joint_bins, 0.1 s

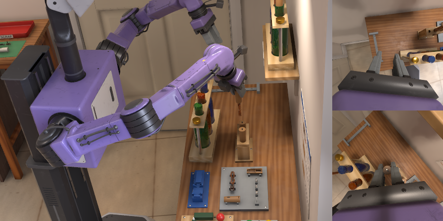R joints 113 3 79 71 95 72 -21, 541 148 223, 18 43 -89, 92 -39 0, 21. L joints -31 82 -118 122 55 118 -25, 426 404 252, 41 -9 -91, -21 -98 0, 34. Torso joints 637. Base. Camera 794 -1325 1288, -26 76 -60, 96 23 -13

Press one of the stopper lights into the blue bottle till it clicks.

134 124 131 129 128 131 136 0 128 128 128 128 128 128 128 92 128 128 128 128
